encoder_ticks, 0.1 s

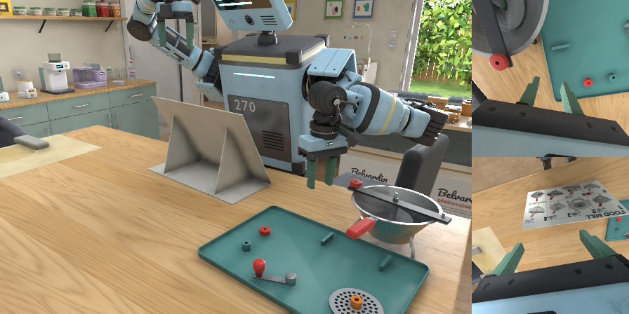R joints 141 33 -79 97 -50 115 -104, 333 -152 442, 0 0 -100, 0 100 0, 110. L joints 69 69 -46 113 85 -107 -80, 393 392 134, -1 0 -100, 87 -49 -1, 42. Torso joints 500. Base. Camera 1164 715 498, -75 -57 -35, -60 80 0
3649,2422,1154,3147,1474,3360,868,110,2838,2834,1529,3339,3021,827,1139,42,500,0,0,2048

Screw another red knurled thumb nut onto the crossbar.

3645,2423,1153,3148,1472,3358,866,110,2864,2787,1480,3306,2994,837,1419,42,501,0,0,2048
